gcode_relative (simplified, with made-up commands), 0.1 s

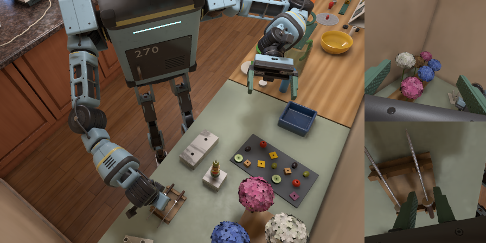R 571 -148 34, -19 22 -96, -78 -62 1, 28. L 519 241 413, 89 -46 -7, -45 -89 9, 110. Base. Camera 941 -107 972, -59 11 -80, 28 96 -7

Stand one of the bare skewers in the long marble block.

T1 G91 G1 X0.2 Y-0.4 Z-3.5
